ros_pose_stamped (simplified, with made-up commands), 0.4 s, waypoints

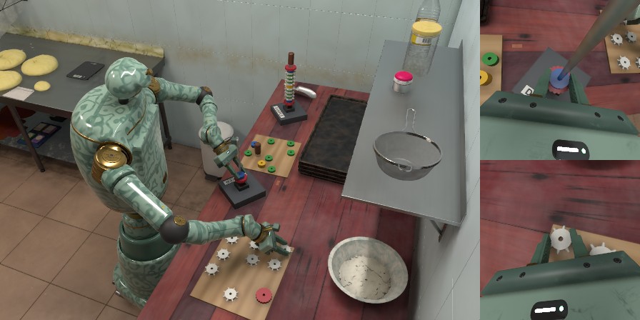R 657 -250 829, 71 9 -70, 13 -99 0, 37. L 463 69 914, 60 -37 -71, -53 -85 0, 35. Base. Camera 614 -1205 2120, -9 75 -66, 100 8 -4
right_pose: {position: {x: 0.6567, y: -0.2504, z: 0.8287}, orientation: {x: -0.921, y: -0.058, z: -0.385, w: 0.025}}
right_gripper: {position: 0.0373}
left_pose: {position: {x: 0.4626, y: 0.0691, z: 0.9139}, orientation: {x: 0.889, y: -0.254, z: 0.365, w: 0.106}}
left_gripper: {position: 0.0347}
base: {forward: 0.0000, left: 0.0000, turn_left: 0.000}

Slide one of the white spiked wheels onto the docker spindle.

right_pose: {position: {x: 0.6567, y: -0.2503, z: 0.8285}, orientation: {x: -0.921, y: -0.058, z: -0.385, w: 0.024}}
right_gripper: {position: 0.0335}
left_pose: {position: {x: 0.4623, y: 0.0685, z: 0.9135}, orientation: {x: 0.890, y: -0.254, z: 0.364, w: 0.107}}
left_gripper: {position: 0.0467}
base: {forward: 0.0001, left: -0.0002, turn_left: 0.000}
